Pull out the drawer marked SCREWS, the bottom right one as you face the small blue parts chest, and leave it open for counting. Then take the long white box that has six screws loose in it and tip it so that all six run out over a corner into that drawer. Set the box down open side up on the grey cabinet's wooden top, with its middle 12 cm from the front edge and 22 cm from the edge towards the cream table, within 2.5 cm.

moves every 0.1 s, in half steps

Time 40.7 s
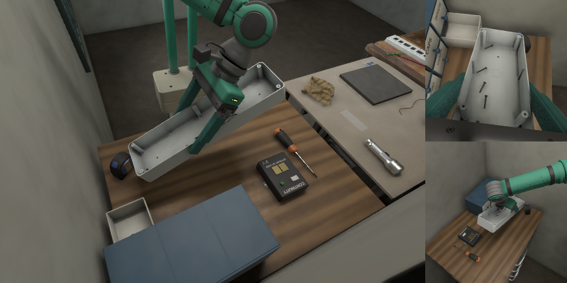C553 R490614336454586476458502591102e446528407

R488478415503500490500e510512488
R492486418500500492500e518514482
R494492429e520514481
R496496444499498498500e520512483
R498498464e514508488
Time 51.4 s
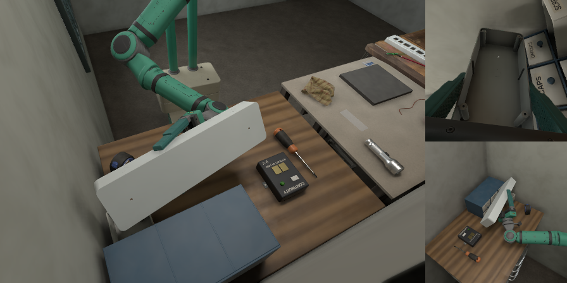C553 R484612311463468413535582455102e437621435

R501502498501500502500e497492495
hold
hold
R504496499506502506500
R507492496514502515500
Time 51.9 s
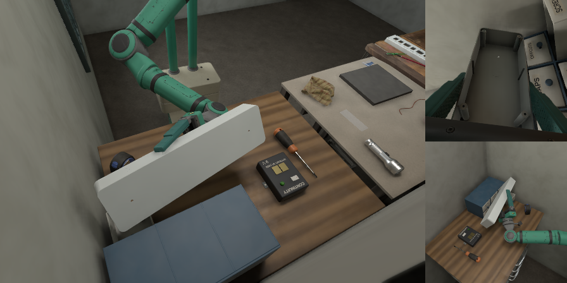C553 R485612311464469412532584457102e437620435

R510490495521502521500
R510490495524504524500
R512492493525504527500
R511492493525504527500e486454477
R510494495526504525500
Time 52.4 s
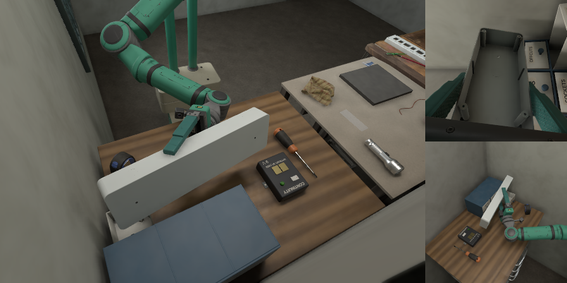C553 R487610310466481408509597476102e433610430

R510496495526504525500
R507498496525504527500
R507498496525504527500
R507500498526504525500
R507502498526504525500e500454473
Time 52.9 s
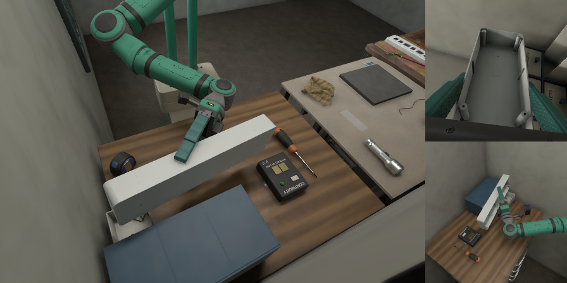C553 R490610309466495406485599500102e432600424

R504502499526504525500e502452473
R504504499526504525500e504456474
R502506501526504525500e506460475
R501506502523504526500e508460475
R501506502523504526500
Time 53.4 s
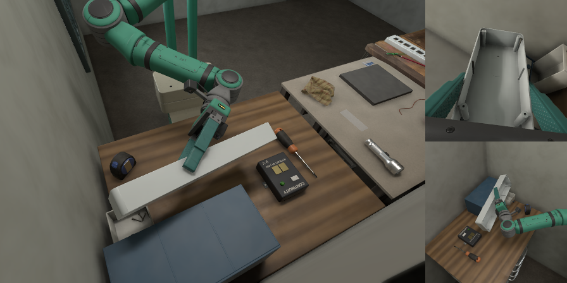C553 R490611309462508408462589524102e433588417

R501506504526504525500
R498506506526504525500
R498506508525504527500
R496508507525504527500
R496508507526504525500
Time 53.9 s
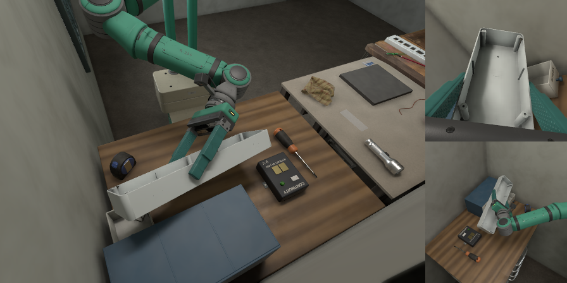C553 R490613310455519413443569544102e436578411

R493508508526506525500
R495510511526506525500
R492508512525504527500
R490508514525504527500
R491508514525504527500
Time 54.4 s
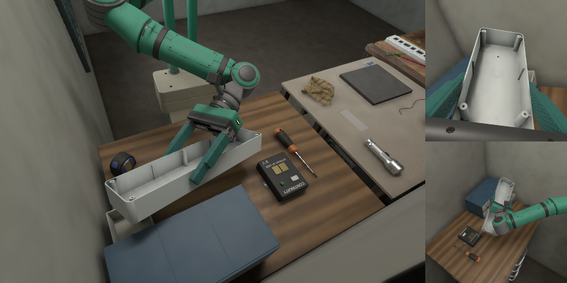C553 R488616313446527420431541560102e440570406

R491508516526506525500e523468480
R488506517526504525500
R486506517525504527500
R484506518525504527500
R488506519526506525500
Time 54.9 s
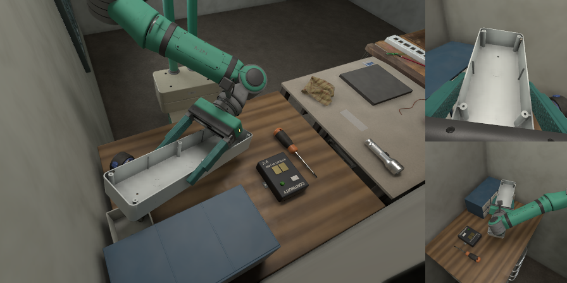C553 R485618318436530429427507568102e446563401

R486504519524506524500
R489504515521504521500
R493502510511502512500
hold
R499500502502500501500
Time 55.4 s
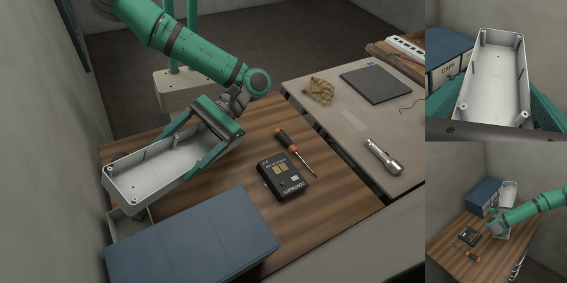C553 R482619321430530435430487570102e449560399

hold
R500498500
R503498505
R515502527508500500500e505488497
R527508554519498500500e515460492
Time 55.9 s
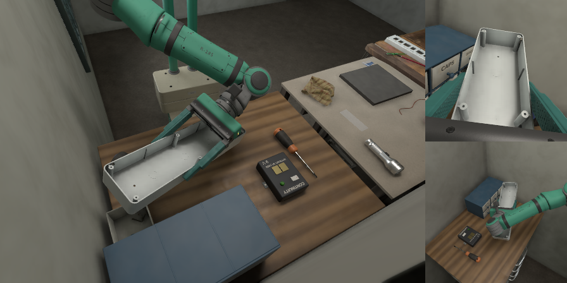C553 R483619324430532436430485570102e449559399

R537512576527496500500e529430486
R539516585531496501500e540416485
R536516580535496500500e544418486
R531518568538496499500e543424490
R524518551538498499500e535438494
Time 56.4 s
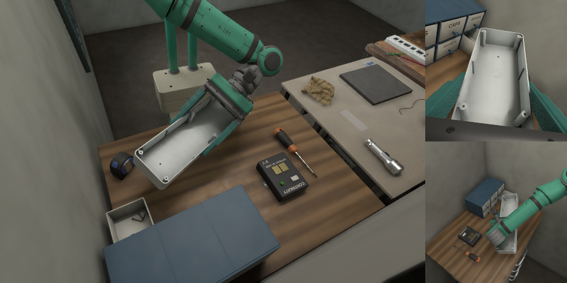C553 R493624343433548444427466559102e459540396

R518520537538496499500e521462498
R511522518538496499500
R505528506534496500500
R502560499521498500500
R500586500
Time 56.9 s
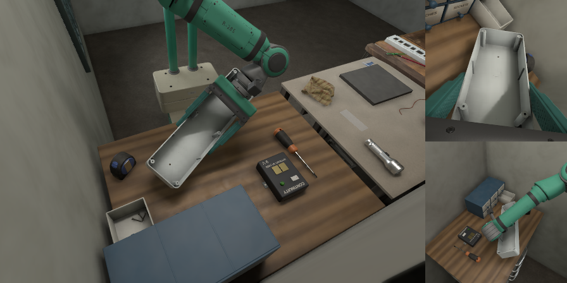C553 R495633348434563459425451545102e461538395

R500564500
R502516501
R502460501
R502420501e483432522
R498432501502500499500
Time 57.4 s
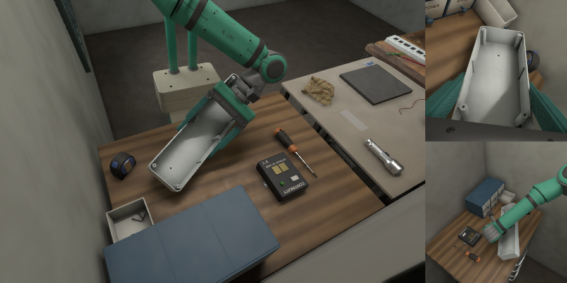C553 R495632348434563459425451544102e461537395

R500472500
hold
hold
R501476496504504489500
R504452495508508475500
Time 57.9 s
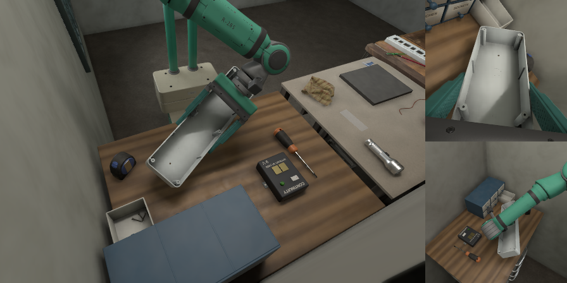C553 R496627348435565460424452545102e459533397

R502442492509512469500
R502462492508510473500
R500558494505506483500e481540500
R499648498e505596470
R502628501
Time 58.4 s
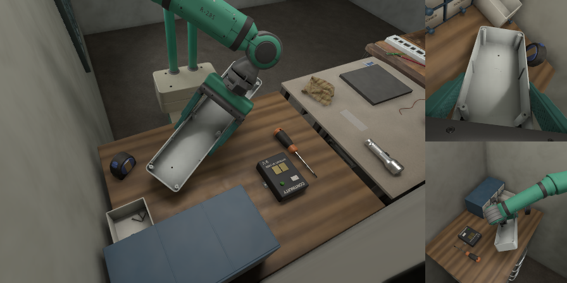C553 R495635346446578468420465548102e451538400

R503542503
R499462502
R500422500
R502438501
R502478501
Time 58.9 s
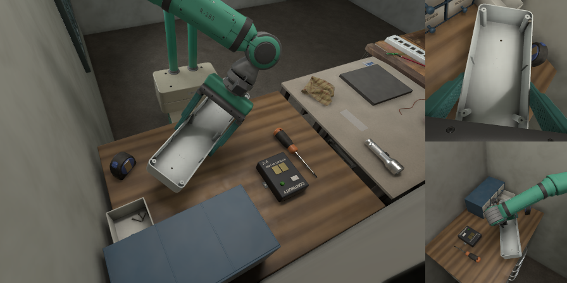C553 R496630346447579468419465548102e450536401

R500498500
hold
R502500501
R505510506497508495500
R510520509493516489500
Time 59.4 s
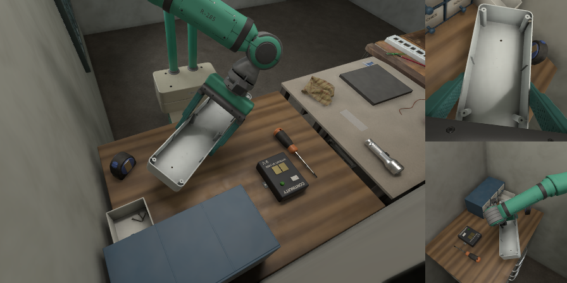C553 R496631347447579469421468552102e451537401

R511528512488520484500
R512534514487522481500e484530504
R508538515487526479500e482534505
R506538514487526479500
R502538513486524479500
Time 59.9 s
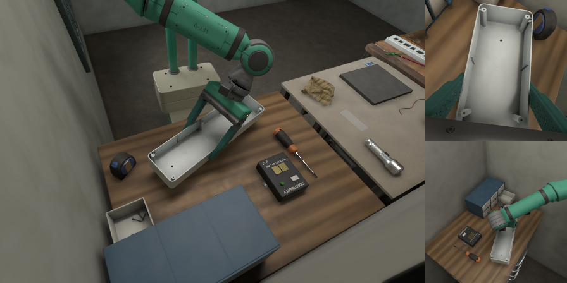C553 R499641350454583469431489571102e446546402

R500536513487520481500
R497534510491516487500
R498530506494510492500
R499526502497506495500
R501524502
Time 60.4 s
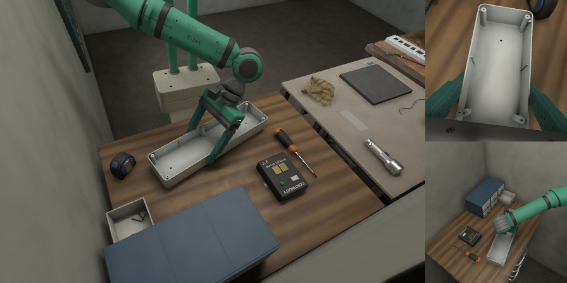C553 R498649352459585468439500579102e442555404

R500514500
R499504502
hold
hold
R502500501500500500524
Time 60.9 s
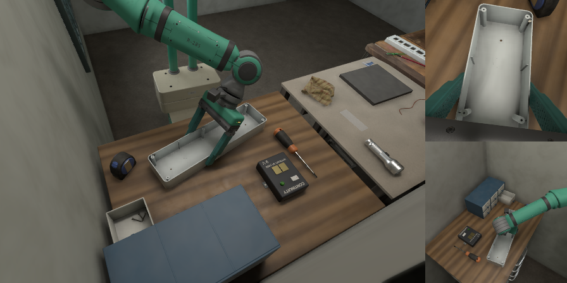C553 R498651352458585468439500579102e442556404

hold
hold
hold
hold
R498500499496500505500
R499498498490500512500
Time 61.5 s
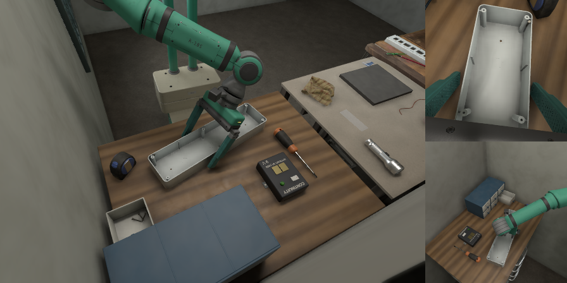C553 R498651352456583466439500579126e442556404

R499498498486500519500
R496496499483500522500
R497494497480500525500e552500466
R499494498479500527500
R501494498480500525500
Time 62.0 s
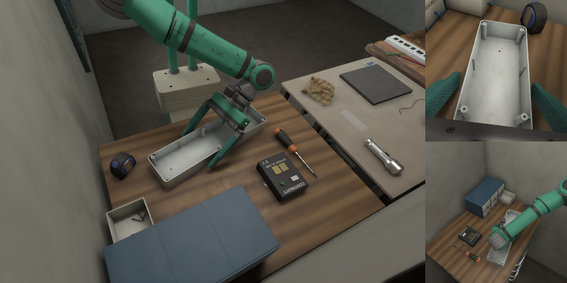C553 R497650351440565454439500579126e454557396

R498494499483500522500e557498471
R500496500490500514500e542490479
hold
hold
hold
R498470499e499468502
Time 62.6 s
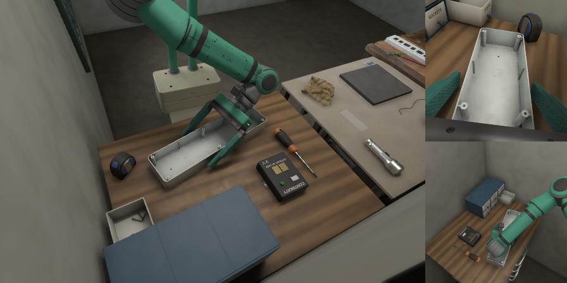C553 R497649351435557450439500579126e462556392

R494440500502500499500e502424507
R474424503503500497500e481406521
R451426504e452414540
R423448506503502497500e429436554
R404476506503500497500e409468564
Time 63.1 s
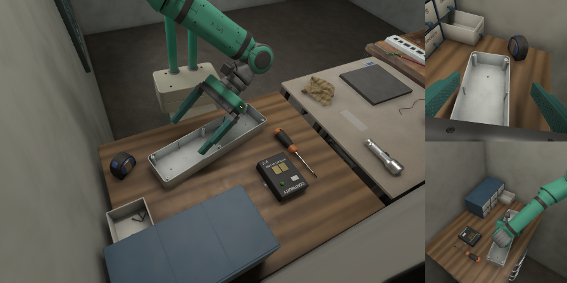C553 R488633352437560451439500579126e453536400

R393498507503500497500e406486569
R395510508
R404518506501500498500
R415524505501500498500
R436528503501500498500e452518542
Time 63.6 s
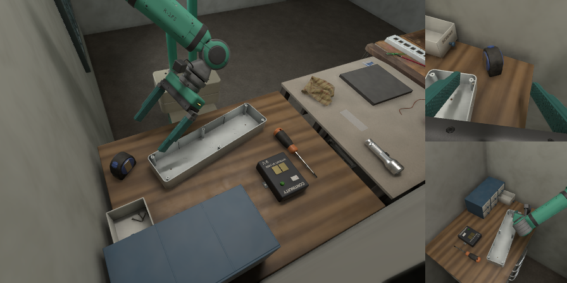C553 R461635354438562452439500579126e433534416

R459528504502500499500e467524527
R480516502e483516514
R496504499e495504503
hold
hold
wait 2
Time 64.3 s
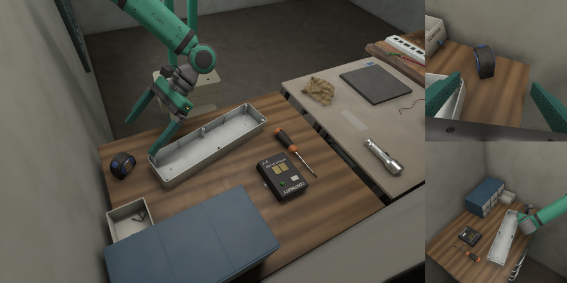C553 R456639354438563452439500579126e428537420

hold
R502500501
hold
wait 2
R500504500
R502508501
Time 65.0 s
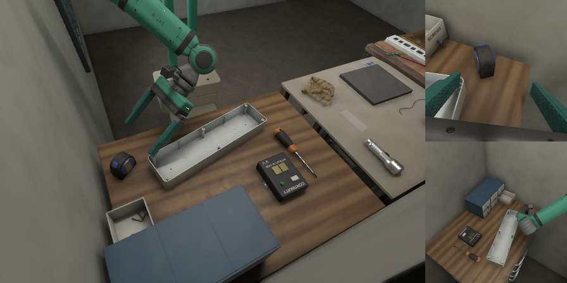C553 R456640355438563452439500579126e428538420

R503508503
R507508504
R506508506
R506508506
R505506504
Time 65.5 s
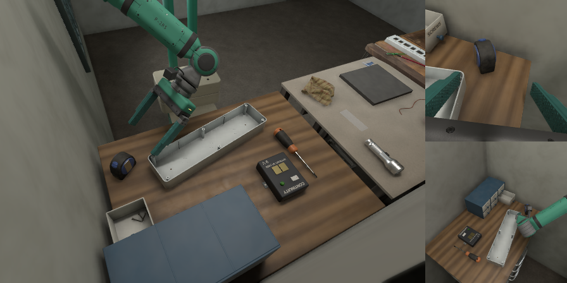C553 R458642356438563452439500579126e429540419

hold
hold
hold
R497490497494500506500
R493482496487500515500
R494486494486500519500
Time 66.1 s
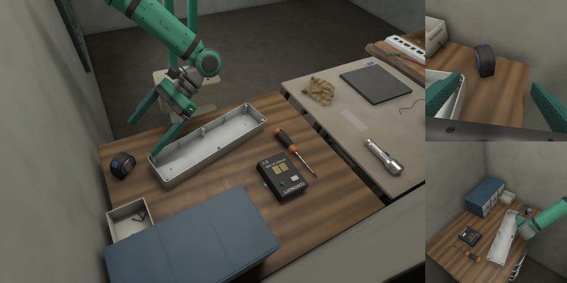C553 R457640355435556449439500579126e430541417

R494496494486500519500
R497504497
R499508502496500505500
R503510503
R507512504
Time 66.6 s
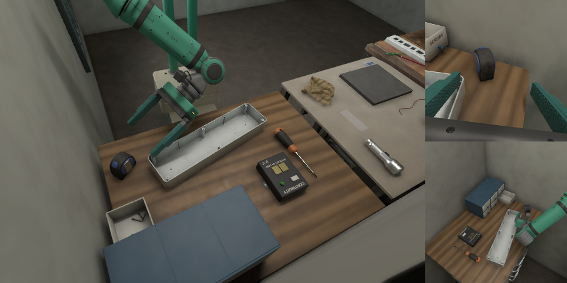C553 R457641355431548446439500579126e434545412

R508514507
R508512507
R505508506
hold
hold
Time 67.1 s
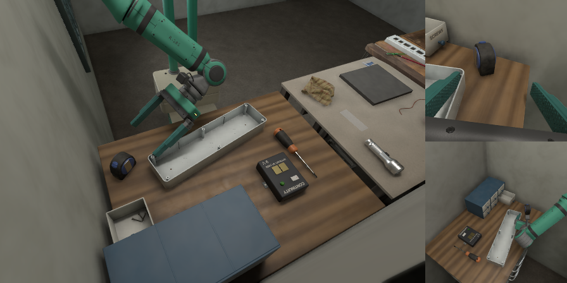C553 R458644356431548446439500579126e434548411

hold
R502500501506500494500
R502502501511500485500
R502504501514500481500
R502504501514500483500
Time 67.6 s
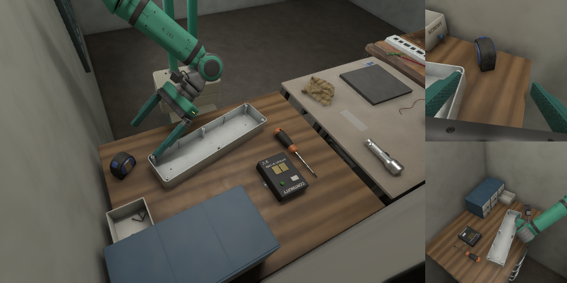C553 R458644356436559451439500579126e431545415

R502502501508500488500
hold
hold
R500504500495500509500
R500508500488500517500
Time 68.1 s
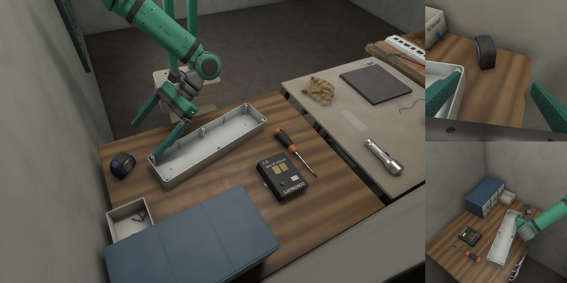C553 R459645356436559450439500579126e430544417

R502510501490500514500
R502508501
R502506501
R504506501
R505506504504500495500e499494502
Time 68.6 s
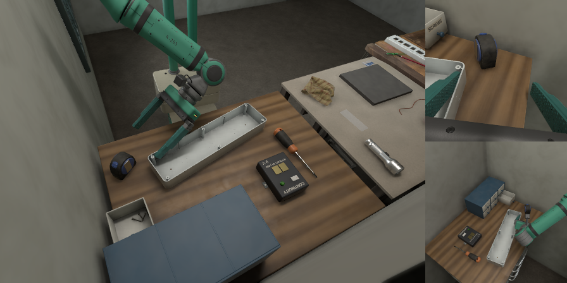C553 R459647357434555449439500579126e433548413

R508508507507500490500
R512508508510500486500
R512508508510500486500
R506504506507500492500
hold
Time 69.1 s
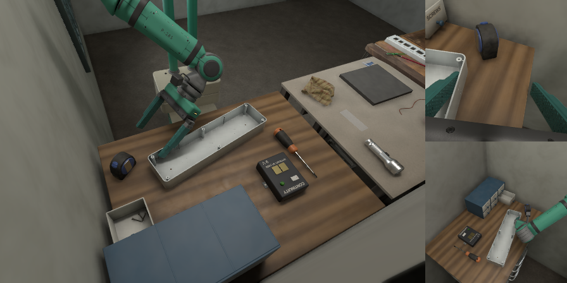C553 R462649359439564453439500579126e430546416

R502500501
hold
R502496499
R512480489
R526462477499500502500
R545452463497500503500
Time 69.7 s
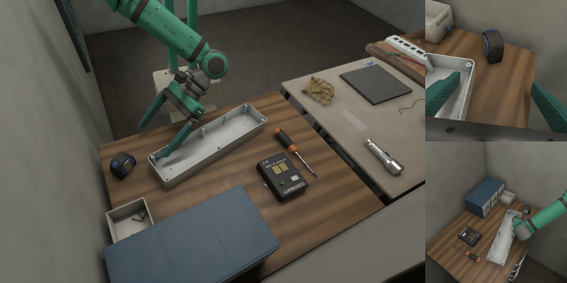C553 R465643355439563453439500579126e432544414

R558454453494500506500
R565464451493500508500
R564476455493500508500
R540488472496500507500
hold
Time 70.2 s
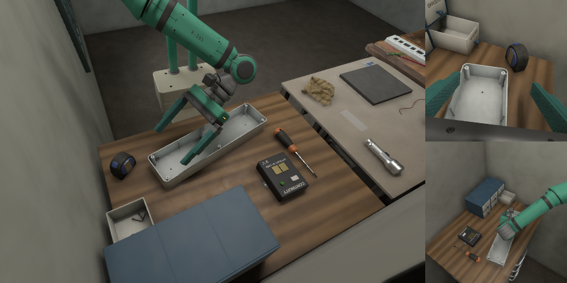C553 R479636345435557450439500579126e446544403

hold
hold
R500496500508490502460e501478504
R502492499517482505460
R501490498522476509460
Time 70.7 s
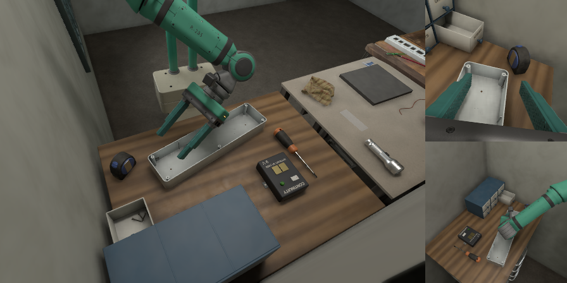C553 R479635345438559449432492573072e446540403

R501492498524474510460
R499492498524472510460
R501492496524472510479e484478518
R501496496526474510500e475496520
R499498496526474510500e478496518
